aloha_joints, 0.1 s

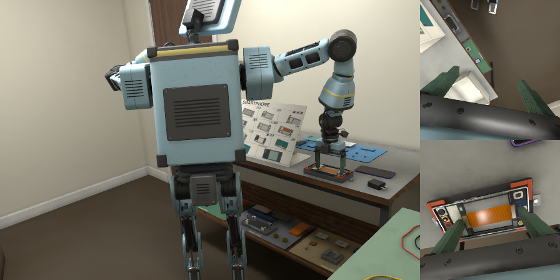R joints 59 124 -127 126 -133 19 70, -29 -529 37, 1 0 -100, -72 -70 0, 101. L joints 101 37 -66 111 -81 112 -104, 400 163 364, 0 0 -100, 0 100 0, 110. Torso joints 500. Base. Camera -1404 -126 613, 96 7 -29, 4 -100 -9
[1.766, 0.645, -1.152, 1.938, -1.420, 1.956, -1.820, 1.00, 1.033, 2.163, -2.220, 2.204, -2.322, 0.337, 1.223, 0.92, 0.500, 0.000, 0.000, 0.000]

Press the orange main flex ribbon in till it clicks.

[1.766, 0.645, -1.152, 1.938, -1.420, 1.956, -1.820, 1.00, 1.027, 2.164, -2.215, 2.206, -2.318, 0.334, 1.221, 1.00, 0.500, 0.000, 0.000, 0.000]
